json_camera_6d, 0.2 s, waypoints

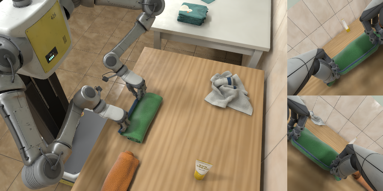R -92 138 1118, 22 66 72, 92 10 -37, 0, tips 17 40 135, 26 55 136, 9 55 136, -11 51 131. L -24 4 1223, 21 68 70, -87 -19 45, 0, tips 17 -41 135, 26 -56 136, 8 -55 136, -11 -51 131. Base. Camera 990, -3 -63 -78
{"right": {"position": [-0.092, 0.138, 1.118], "rotation": [0.313, -0.744, 0.590, 0.925, 0.097, -0.367], "gripper": 0.000, "thumb": [0.017, 0.040, 0.135], "index": [0.026, 0.055, 0.136], "middle": [0.009, 0.055, 0.136], "ring": [-0.011, 0.051, 0.131]}, "left": {"position": [-0.024, 0.004, 1.223], "rotation": [-0.443, 0.706, -0.553, -0.872, -0.194, 0.450], "gripper": 0.000, "thumb": [0.017, -0.041, 0.135], "index": [0.026, -0.056, 0.136], "middle": [0.008, -0.055, 0.136], "ring": [-0.011, -0.051, 0.131]}, "base": [0.000, 0.000, 0.000]}

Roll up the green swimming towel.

{"right": {"position": [-0.095, 0.138, 1.119], "rotation": [0.312, -0.744, 0.590, 0.925, 0.097, -0.367], "gripper": 0.024, "thumb": [0.015, 0.027, 0.134], "index": [0.025, 0.074, 0.136], "middle": [0.008, 0.071, 0.135], "ring": [-0.011, 0.074, 0.132]}, "left": {"position": [-0.027, 0.004, 1.224], "rotation": [-0.446, 0.702, -0.555, -0.871, -0.197, 0.450], "gripper": 0.023, "thumb": [0.014, -0.028, 0.134], "index": [0.026, -0.074, 0.136], "middle": [0.006, -0.072, 0.135], "ring": [-0.011, -0.074, 0.132]}, "base": [0.000, 0.000, 0.000]}
